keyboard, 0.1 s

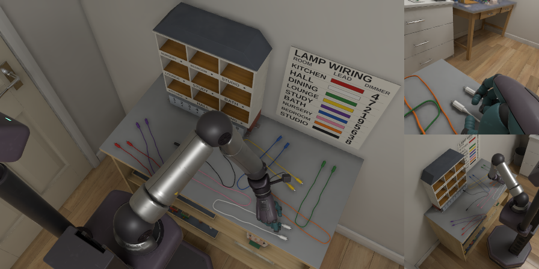R 226 1301 419, 49 87 -8, -17 0 -99, 10, tips 17 29 106, 17 65 108, 7 43 74, -10 40 66, -21 39 60. Base. Camera 1327, -4 85 52, 100 5 0

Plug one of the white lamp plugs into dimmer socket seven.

> d6 f8 s3
